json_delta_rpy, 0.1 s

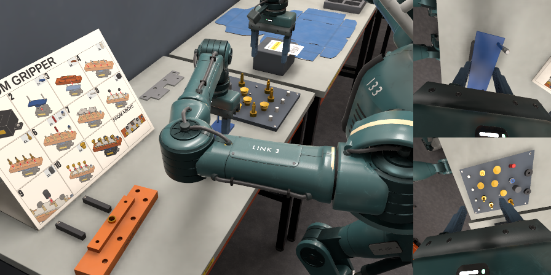R 426 -278 169, 0 0 -100, 100 0 0, 74. L 452 2 76, 0 1 -100, 100 0 0, 50. Base. Camera 75 758 699, 37 -71 -60, -89 -46 0

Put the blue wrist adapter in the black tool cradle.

{"left": {"position": {"x": -0.1, "y": -0.1, "z": -2.7}, "grip": 0.36}}
